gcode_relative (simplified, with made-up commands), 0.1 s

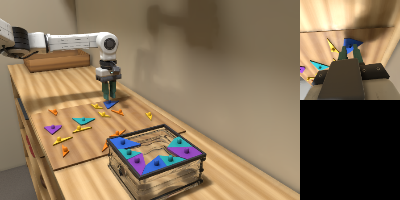R 826 214 48, 0 0 -100, 99 12 0, 22. Base. Camera 422 -757 440, 49 79 -37, 85 -52 2

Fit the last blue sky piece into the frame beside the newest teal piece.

G91 G1 X0.2 Y0.3 Z-4.6
